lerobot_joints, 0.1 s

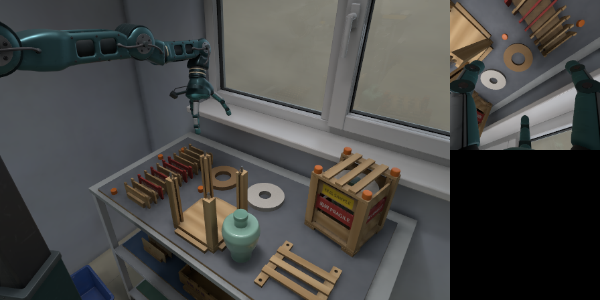R joints 30 75 7 -18 -111 -19, 542 -316 288, 8 -14 -99, 98 -17 10, 148, tips 0 -84 153, 73 42 153, -73 42 153. Torso joints 819. Base. Camera -435 -560 775, 83 15 -53, 16 -99 -4
{"j1.pos": 30.0, "j2.pos": 74.6, "j3.pos": 6.9, "j4.pos": -17.7, "j5.pos": -111.5, "j6.pos": -19.2, "grip.pos": 100, "thumb_x.pos": 0.0, "thumb_y.pos": -84.2, "thumb_z.pos": 152.5, "index_x.pos": 72.7, "index_y.pos": 42.0, "index_z.pos": 152.6, "middle_x.pos": -72.7, "middle_y.pos": 42.0, "middle_z.pos": 152.6, "t1.pos": 819.0, "forward.pos": 0.0, "left.pos": 0.0, "turn_left.pos": 0.0}

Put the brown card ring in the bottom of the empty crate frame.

{"j1.pos": 30.7, "j2.pos": 71.6, "j3.pos": 11.2, "j4.pos": -15.6, "j5.pos": -108.6, "j6.pos": -8.2, "grip.pos": 100, "thumb_x.pos": 0.0, "thumb_y.pos": -84.1, "thumb_z.pos": 152.6, "index_x.pos": 72.7, "index_y.pos": 42.0, "index_z.pos": 152.6, "middle_x.pos": -72.7, "middle_y.pos": 42.0, "middle_z.pos": 152.6, "t1.pos": 818.9, "forward.pos": -0.2, "left.pos": 0.0, "turn_left.pos": 0.0}
